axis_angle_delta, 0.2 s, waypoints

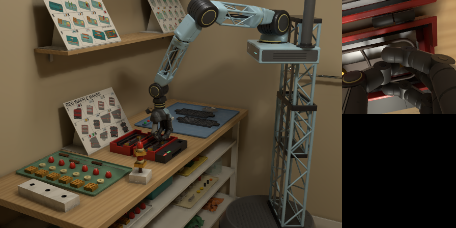R 666 169 58, -4 -5 -100, -68 -73 6, 6, tips 0 -11 173, 30 -15 152, 0 18 178, -30 -16 152. Camera 612 2224 825, 0 -96 -29, -100 0 0

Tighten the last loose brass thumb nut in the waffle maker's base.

position: 0.0 0.0 1.9; rotation: -0.13 0.06 -0.99 0.1; gripper: 1.6; thumb: 0.0 -0.8 0.1; index: 0.0 1.4 1.2; middle: 0.0 0.3 0.0; ring: 0.0 1.4 1.2
